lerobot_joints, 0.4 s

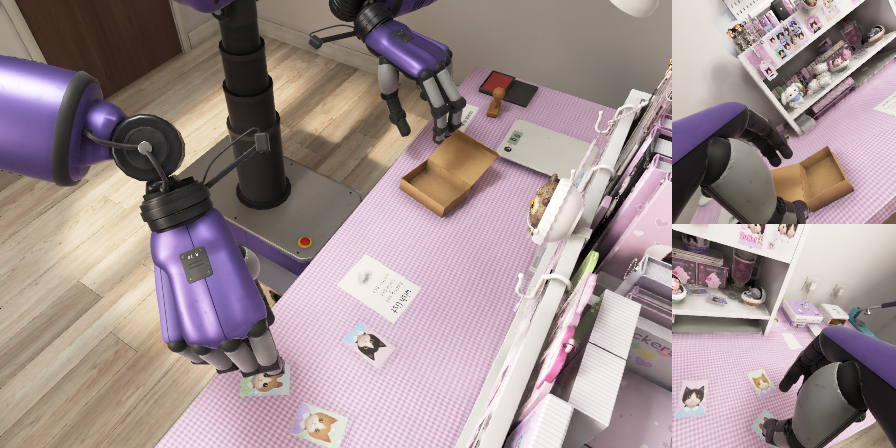R joints 9 99 -22 126 44 -55 100, 641 -667 135, 17 16 -97, 76 -65 3, 33, tips 26 39 217, 27 121 219, 11 76 130, -18 70 115, -37 68 104. L joints 75 15 -98 129 8 -103 96, 603 -58 125, 39 -8 -92, -91 15 -39, 79, tips 27 -29 217, 41 -134 219, 11 -135 219, -17 -71 114, -37 -69 103. Torso joints 410. Camera 912 -894 816, -35 54 -76, 84 55 0
{"right_j1.pos": 9.0, "right_j2.pos": 99.5, "right_j3.pos": -22.5, "right_j4.pos": 126.1, "right_j5.pos": 44.4, "right_j6.pos": -54.7, "right_j7.pos": 100.1, "right_grip.pos": 20, "right_thumb_x.pos": 26.1, "right_thumb_y.pos": 39.0, "right_thumb_z.pos": 217.3, "right_index_x.pos": 26.5, "right_index_y.pos": 121.4, "right_index_z.pos": 219.3, "right_middle_x.pos": 10.9, "right_middle_y.pos": 75.8, "right_middle_z.pos": 129.6, "right_ring_x.pos": -17.5, "right_ring_y.pos": 70.2, "right_ring_z.pos": 115.0, "right_little_x.pos": -37.2, "right_little_y.pos": 68.2, "right_little_z.pos": 104.2, "left_j1.pos": 75.3, "left_j2.pos": 15.2, "left_j3.pos": -97.9, "left_j4.pos": 128.8, "left_j5.pos": 7.5, "left_j6.pos": -102.9, "left_j7.pos": 96.5, "left_grip.pos": 47, "left_thumb_x.pos": 26.6, "left_thumb_y.pos": -29.5, "left_thumb_z.pos": 217.4, "left_index_x.pos": 41.4, "left_index_y.pos": -134.0, "left_index_z.pos": 218.9, "left_middle_x.pos": 10.6, "left_middle_y.pos": -134.8, "left_middle_z.pos": 218.7, "left_ring_x.pos": -17.1, "left_ring_y.pos": -70.6, "left_ring_z.pos": 113.7, "left_little_x.pos": -37.5, "left_little_y.pos": -69.0, "left_little_z.pos": 103.0, "t1.pos": 410.4}

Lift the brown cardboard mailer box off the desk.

{"right_j1.pos": 8.4, "right_j2.pos": 99.5, "right_j3.pos": -26.8, "right_j4.pos": 126.3, "right_j5.pos": 39.5, "right_j6.pos": -56.7, "right_j7.pos": 113.2, "right_grip.pos": 19, "right_thumb_x.pos": 26.2, "right_thumb_y.pos": 41.5, "right_thumb_z.pos": 217.2, "right_index_x.pos": 26.5, "right_index_y.pos": 122.4, "right_index_z.pos": 219.3, "right_middle_x.pos": 10.9, "right_middle_y.pos": 75.8, "right_middle_z.pos": 130.5, "right_ring_x.pos": -17.4, "right_ring_y.pos": 70.4, "right_ring_z.pos": 115.9, "right_little_x.pos": -37.0, "right_little_y.pos": 68.4, "right_little_z.pos": 105.0, "left_j1.pos": 72.9, "left_j2.pos": 12.3, "left_j3.pos": -104.2, "left_j4.pos": 127.8, "left_j5.pos": -2.3, "left_j6.pos": -103.6, "left_j7.pos": 98.1, "left_grip.pos": 50, "left_thumb_x.pos": 26.1, "left_thumb_y.pos": -27.2, "left_thumb_z.pos": 217.7, "left_index_x.pos": 41.5, "left_index_y.pos": -136.4, "left_index_z.pos": 219.3, "left_middle_x.pos": 10.6, "left_middle_y.pos": -137.0, "left_middle_z.pos": 219.1, "left_ring_x.pos": -17.1, "left_ring_y.pos": -70.1, "left_ring_z.pos": 115.6, "left_little_x.pos": -36.8, "left_little_y.pos": -68.3, "left_little_z.pos": 103.6, "t1.pos": 410.3}
